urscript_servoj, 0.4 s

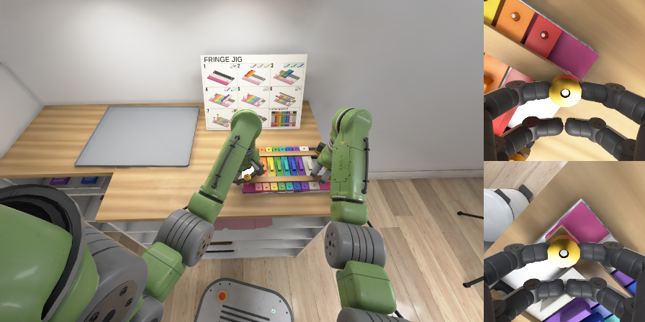R joints -4 8 54 51 119 149 -30, 566 -168 37, 0 0 -100, -89 45 0, 21, tips 19 -19 131, 18 18 131, -18 8 126, -18 -8 127. L joints -13 -13 74 51 61 -149 30, 494 102 36, 0 0 -100, -73 69 1, 21, tips 18 19 131, 18 -18 131, -18 -8 127, -18 8 127. Torso joints 630. Base. Camera 105 17 668, 58 14 -81, 24 -97 0
servoj([-0.0618, 0.1406, 0.9379, 0.8988, 2.0799, 2.5961, -0.5292]) # right
rq_move(213) # right
set_thumb([0.019, -0.019, 0.131]) # right
set_index([0.018, 0.018, 0.131]) # right
set_middle([-0.018, 0.008, 0.126]) # right
set_ring([-0.018, -0.008, 0.127]) # right
servoj([-0.2281, -0.2194, 1.2913, 0.8979, 1.0583, -2.5959, 0.5286]) # left
rq_move(213) # left
set_thumb([0.018, 0.019, 0.131]) # left
set_index([0.018, -0.018, 0.131]) # left
set_middle([-0.018, -0.008, 0.127]) # left
set_ring([-0.018, 0.008, 0.127]) # left
set_torso([0.630])
set_base([0.000, 0.000, 0.0000])

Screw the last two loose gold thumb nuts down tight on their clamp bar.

servoj([-0.0360, 0.1793, 0.9285, 0.8490, 2.1123, 2.5544, 0.3943]) # right
rq_move(242) # right
set_thumb([0.018, -0.013, 0.128]) # right
set_index([0.018, 0.009, 0.127]) # right
set_middle([-0.018, 0.010, 0.127]) # right
set_ring([-0.018, -0.011, 0.128]) # right
servoj([-0.2555, -0.1698, 1.2440, 0.9004, 1.0684, -2.6023, -0.3569]) # left
rq_move(243) # left
set_thumb([0.018, 0.014, 0.129]) # left
set_index([0.018, -0.010, 0.127]) # left
set_middle([-0.018, -0.009, 0.128]) # left
set_ring([-0.018, 0.011, 0.128]) # left
set_base([0.000, 0.000, -0.0001])
